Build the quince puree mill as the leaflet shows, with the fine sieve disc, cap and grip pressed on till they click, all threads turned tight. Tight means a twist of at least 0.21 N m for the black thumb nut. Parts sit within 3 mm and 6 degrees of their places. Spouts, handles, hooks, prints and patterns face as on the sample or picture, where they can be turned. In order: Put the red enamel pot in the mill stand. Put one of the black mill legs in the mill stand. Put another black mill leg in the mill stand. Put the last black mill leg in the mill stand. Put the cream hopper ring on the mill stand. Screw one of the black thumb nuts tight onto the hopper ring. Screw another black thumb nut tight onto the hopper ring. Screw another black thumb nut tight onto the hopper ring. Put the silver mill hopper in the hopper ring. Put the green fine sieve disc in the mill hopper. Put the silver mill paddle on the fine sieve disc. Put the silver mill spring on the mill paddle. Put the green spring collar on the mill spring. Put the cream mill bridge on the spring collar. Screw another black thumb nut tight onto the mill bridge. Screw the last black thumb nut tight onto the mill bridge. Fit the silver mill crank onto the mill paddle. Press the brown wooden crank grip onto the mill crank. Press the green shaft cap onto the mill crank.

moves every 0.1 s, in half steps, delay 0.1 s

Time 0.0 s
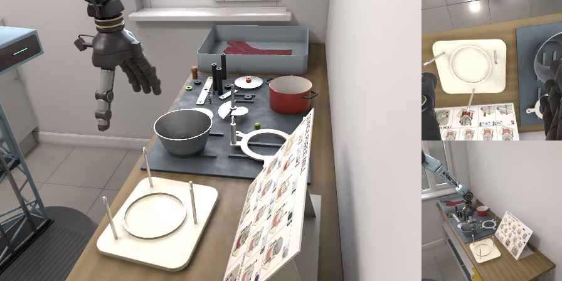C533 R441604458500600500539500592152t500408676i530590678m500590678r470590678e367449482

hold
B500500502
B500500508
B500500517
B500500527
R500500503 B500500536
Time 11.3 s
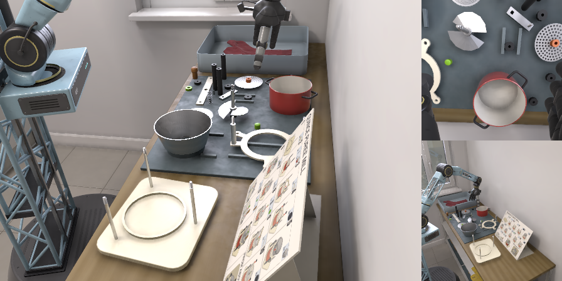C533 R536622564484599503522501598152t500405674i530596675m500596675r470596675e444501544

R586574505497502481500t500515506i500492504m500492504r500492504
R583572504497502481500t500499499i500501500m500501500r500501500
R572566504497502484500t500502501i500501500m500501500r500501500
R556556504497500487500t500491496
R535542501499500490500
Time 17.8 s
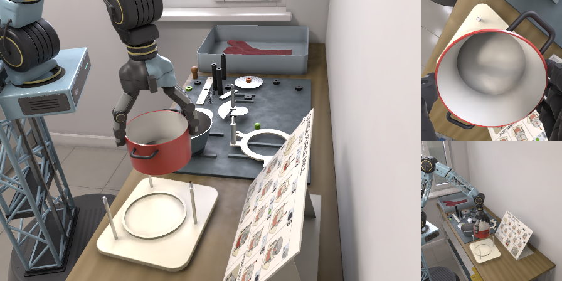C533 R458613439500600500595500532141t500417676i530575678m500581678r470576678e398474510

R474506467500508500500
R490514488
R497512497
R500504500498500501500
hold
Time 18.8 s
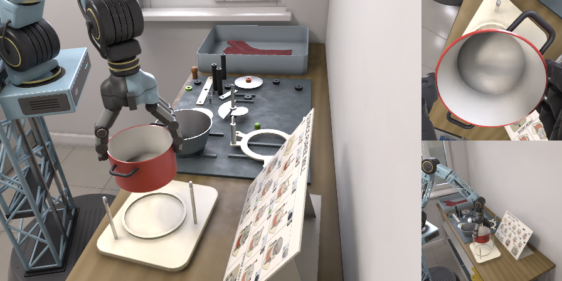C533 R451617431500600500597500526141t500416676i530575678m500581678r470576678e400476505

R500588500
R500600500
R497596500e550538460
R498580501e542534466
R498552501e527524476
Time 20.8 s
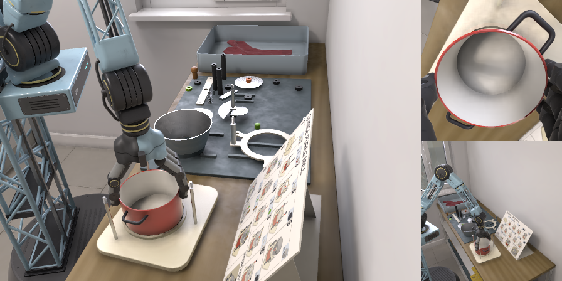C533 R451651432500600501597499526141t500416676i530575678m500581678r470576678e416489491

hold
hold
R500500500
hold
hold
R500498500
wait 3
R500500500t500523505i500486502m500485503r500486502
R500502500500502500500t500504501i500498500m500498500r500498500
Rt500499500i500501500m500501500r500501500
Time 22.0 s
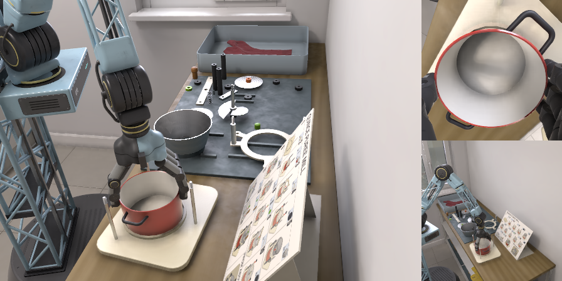C533 R451652432501600501597499526141t500416676i530574678m500581678r470576678e416489490

hold
Rt500500501i500501501m500500501r500500501
Rt500500501m500500501r500500501
Rt500497501i500503501m500503501r500503501
Rt500494500i500510500m500506501r500508501
Rt500492499i500511500m500510498r500514499
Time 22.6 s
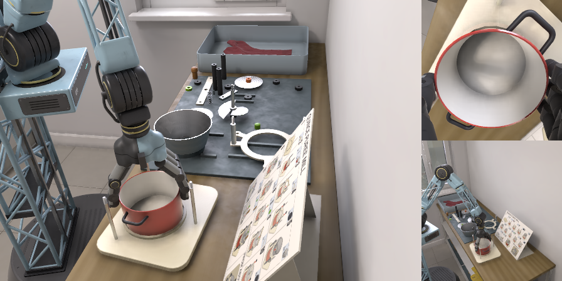C533 R451652432501600501597499525151t500411676i530579679m500585679r470580679e416489490

Rt500492497i500514497m500510496r500513497
Rt500496498
Rm500503498
Rm500499500
R500498500m500499501
R500492500
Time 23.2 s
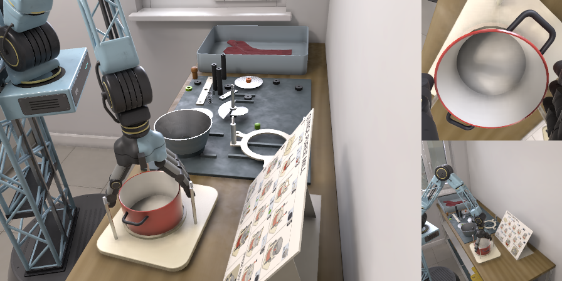C533 R451652432501600501597499525152t500404674i530594676m500595675r470594676e416489490

R500482500
R500470500
R500460500
R500464500
R501476502
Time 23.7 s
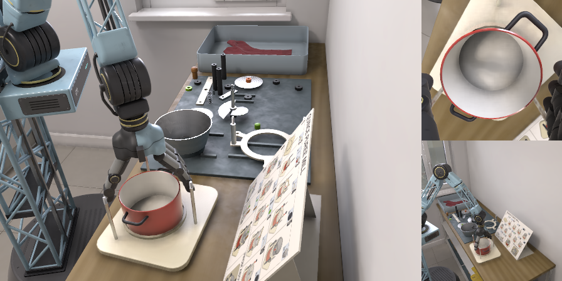C533 R451646432501600501597499525152t500403673i530594676m500595676r470594676e414486493

R501490502
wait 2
R500500500
hold
Ri500505498m500499500r500505498
Rt500502501i500515492m500498501r500514493
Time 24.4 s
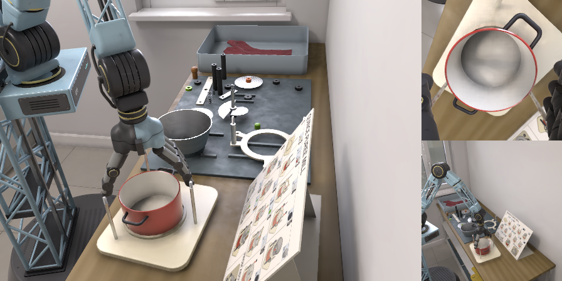C533 R451643432501600501597499525152t500403673i530594676m500595676r470595676e412485494

Rt500503502i500520488m500497501r500522487
Rt500504503i500521487m500497502r500520487
Rt500503502i500515489r500516489
Ri500511492m500498501r500510493
Ri500506494r500507494
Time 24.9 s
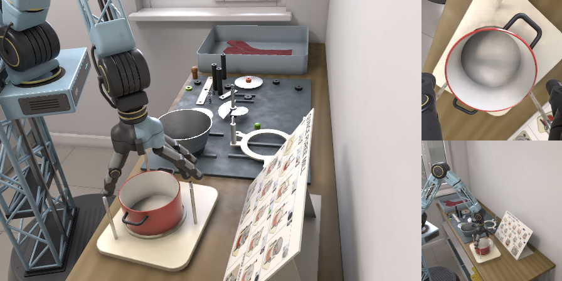C533 R451643432501600501597499525152t500406676i530619661m500592678r470620661e412485494

Rr500503497
R500498500
R500488500
R501476504t500502500m500499500
R503462519t500505500m500495500
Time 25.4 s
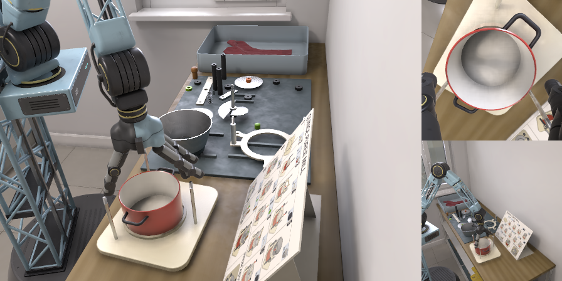C533 R452641432501600501597499525152t500407676i530619662m500590678r470620661e412485495

R509454537500502500500t500508500m500492500
R518456566t500510500m500490500
R525464592t500510499m500490499
R528474608501502502500t500509499m500489499
R528478611t500507499m500489499
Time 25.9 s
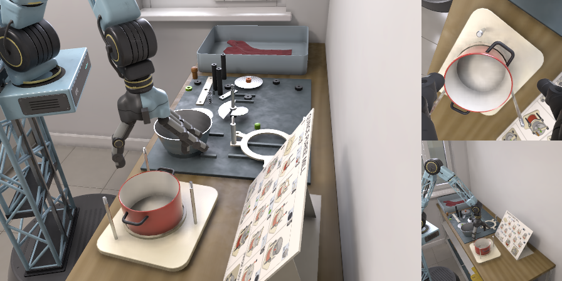C533 R455631447501600500597499524133t500420676i530619662m500577678r470620661e405478506

R529488613501502502500t500506500m500489500
R530496614500502500500t500506500m500489500
R530502614500502500500t500507500m500489501
R529502613500502500500t500508499m500489500
R529502613501502502500t500508500m500488500
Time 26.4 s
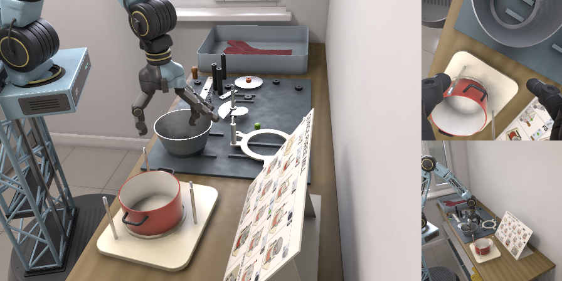C533 R463630477501600500598500522108t500429676i530619662m500561678r470620661e401474520

R530504614503502500500t500509500m500488500
R530504614503502500500t500509500m500488500
R529504613502502499500t500509500m500488500
R529502613500502500500t500509500m500488500
R529502613t500509500m500488500
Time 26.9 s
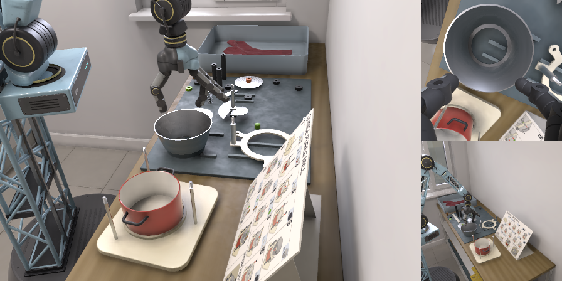C533 R471631506500600500598500520079t500441676i530619662m500543678r470620661e400473530

R530504614502502499500t500510500m500488500
R529504613502502499500t500510500m500489500e512506545
R527504614t500511500m500495500
R529504615503502500500t500511500m500496500
R529504613t500512500
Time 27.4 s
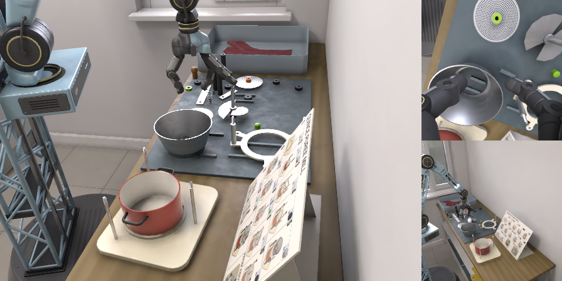C533 R478631536500600499598500518052t500454676i530619662m500529678r470620661e403474542

R530504611502502499500t500512500
R530504614500502500500t500504500
R530504614t500508498i500504497m500487496r500503497
R529502613502502499500t500502500i500505495m500501500r500505496
R527504614502502499500t500505500i500505495m500502501
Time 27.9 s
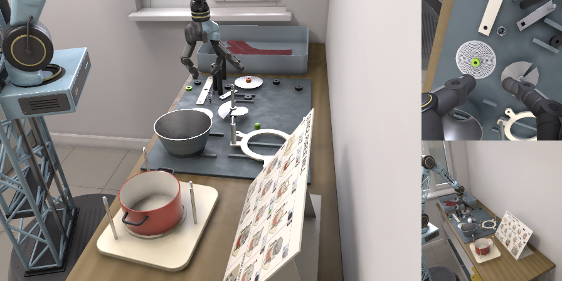C533 R486633565500600499599500516033t500466676i530620661m500522677r470620661e408478554

R527504614t500506499i500502498m500496499r500504496
R529504613502502499500t500515495i500495504m500479492r500499501
R529504613502504499500t500501500i500501499m500502500r500503497
R529502613t500498501
R530504614m500515505
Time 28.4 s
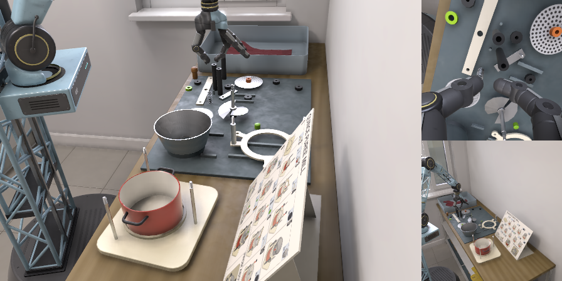C533 R493633595500600499599500513018t500475674i530622659m500516675r470621661e413484567

R529504613500502500500r500505496
R528504611e518538561
R526504607502502499500e516538558
R523506591r500501499e515534548
R518508569
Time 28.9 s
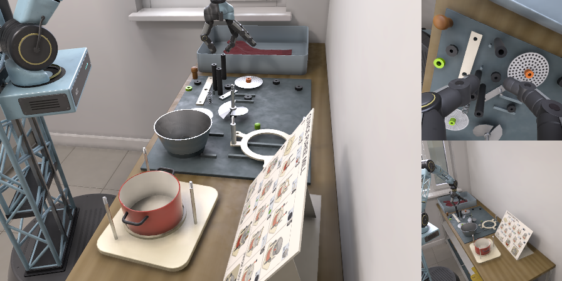C533 R501634623500600499599500512033t500470675i530624657m500527678r470625657e419493582

R511514540
R506518519
hold
R500504500
hold
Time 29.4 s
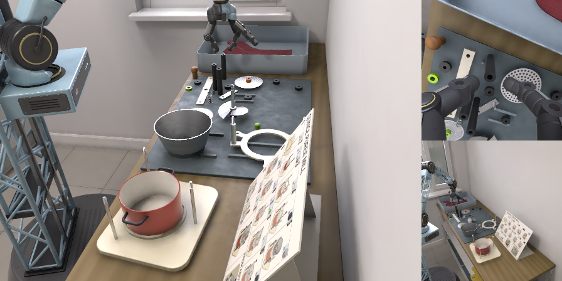C533 R503638631500600499599500512033t500470676i530624657m500527678r470625657e422498589

hold
R499508498500502500500
R497516497
R499530498
R499538498t500501500m500498500
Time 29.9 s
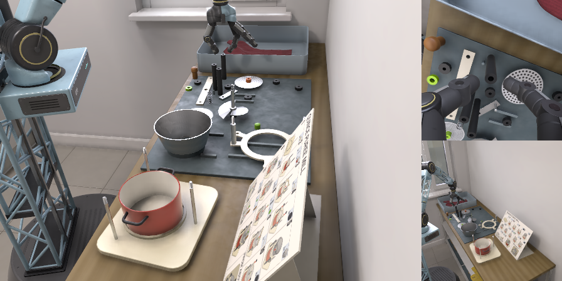C533 R502640631500600500599500511033t500470676i530624657m500527678r470625657e422499589

R500536500t500504500m500495500
R500524500
R502510499t500504500m500495500
Rt500504500m500495500
Rt500504500m500495500
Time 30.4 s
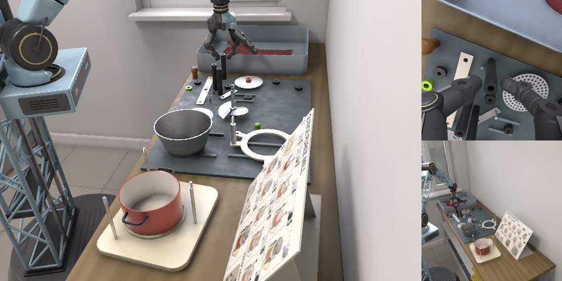C533 R503646631500600500599500511024t500474675i530624657m500522678r470625657e425502591

Rt500504501m500495500
Rt500504501m500495500
Rt500504500m500495500
Rt500502499m500496499
Rt500507497i500497503m500489495r500496504
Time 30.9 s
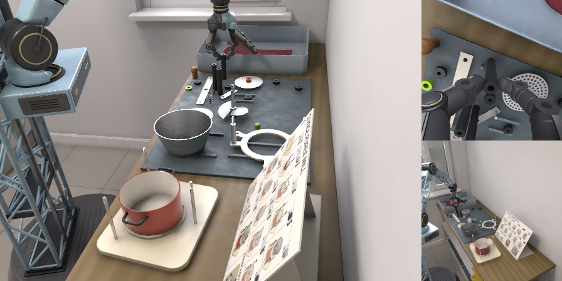C533 R503646631500600500599500511015t500478676i530624657m500517679r470625657e425502591

Rt500511495i500494505m500482491r500493506
Rt500513495i500493506m500480491r500493506
Rt500513495i500492506r500492506
R500490500t500513495i500492506r500492506
R499476498i500492506r500492506
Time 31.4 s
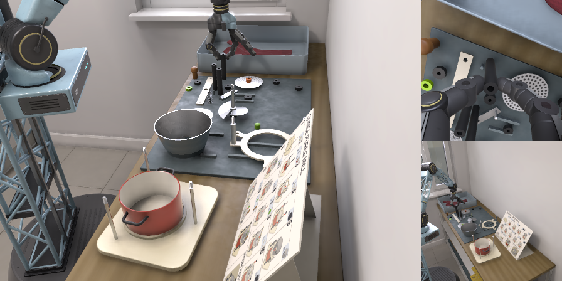C533 R503646631500600500599500511013t500479675i530617663m500515678r470616664e425502591

R499454498i500492505r500492505
R499436493i500492505r500492505
R496420474i500492505r500492505
R494414450i500492505r500492505
R491416428i500492505r500493504
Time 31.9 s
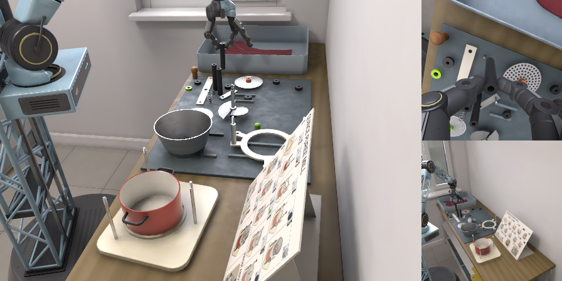C533 R502632627501600500599499511013t500479675i530605671m500515678r470605672e420495586

R490424416i500492504r500496502
R491438407
R490452400r500498501
R489468393i500498501r500498501
R488482389
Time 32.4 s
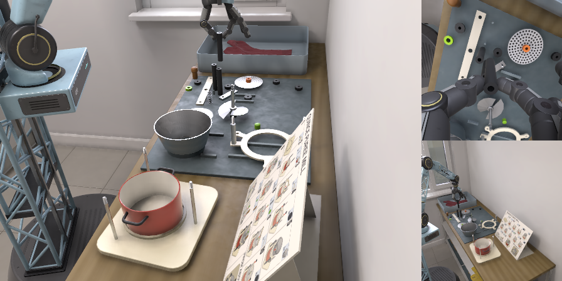C533 R499615604501600500599499511013t500479675i530596676m500515678r470599675e410483571

R487490387
R487494387
R488494389
R487494387
R487496387
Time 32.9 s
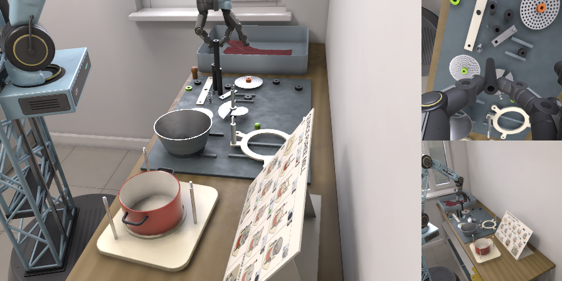C533 R496613575501600500599499511013t500479675i530595676m500515678r470598675e404477557

R487496387500500500500
R487496387e484488469
R487494387499500498500
R488494389
R488494389
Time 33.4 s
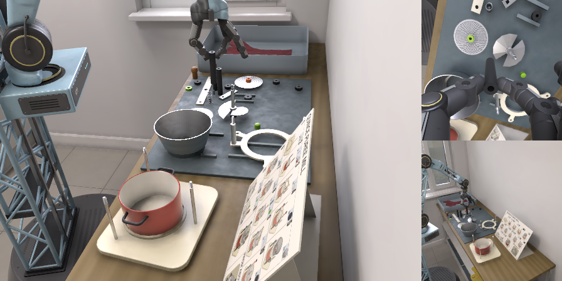C533 R492612546501600500599499511013t500479675i530595676m500515678r470598675e400473547

R487494387
R487494387
R487496387
R487496387
R487496387
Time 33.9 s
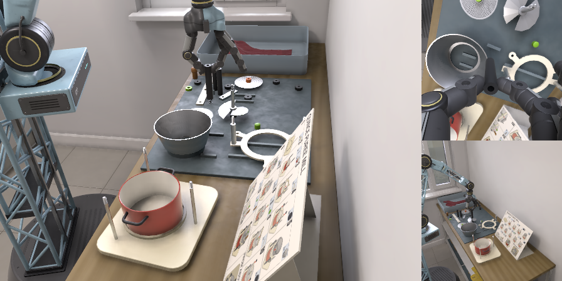C533 R489611517501600501599499511013t500479675i530595676m500515678r470598675e398472538

R487494387
R488496389
R488496389499500498500
R487496387
R487494387
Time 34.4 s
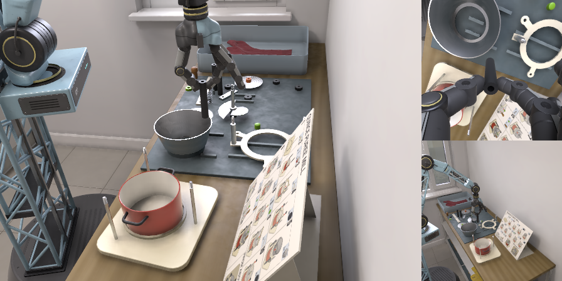C533 R486609488502600501599498511013t500479675i530595676m500515678r470598675e400473530

R487494387
R487496387
R487496387
R487494387e528516465
R488496389
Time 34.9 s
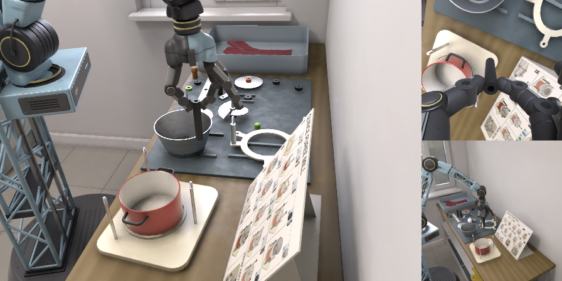C533 R482608458502600501599498511013t500479675i530595676m500515678r470598675e406475521

R488496389
R486496390499502498500
R486496396
R489498414
R493502434
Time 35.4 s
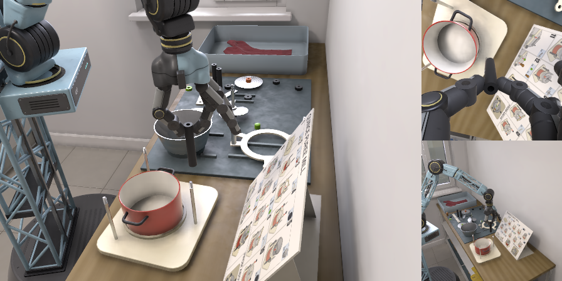C533 R479607430502600501599498511013t500479675i530595676m500515678r470598675e413481509

R496510461
R498516483
R499512496
hold
hold
